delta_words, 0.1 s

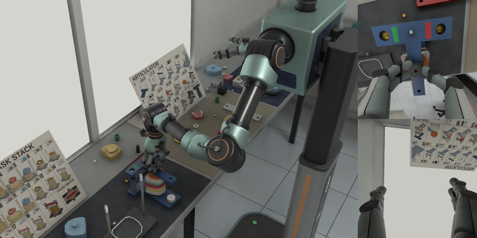R 213 884 1768, -81 24 53, -52 12 -85, 126, tips 0 -75 146, 12 74 147, -12 74 147. L -83 1068 1160, -1 100 -1, 75 1 66, 18, tips 0 17 144, 12 -18 145, -12 -20 146. Base. Camera 2019, 0 59 81, 100 0 0

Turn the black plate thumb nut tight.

R left 1 tipaway 0t500500500 L down 4 near 1 cw 27 tipright 1 close 15t500467480i500529486m500530486
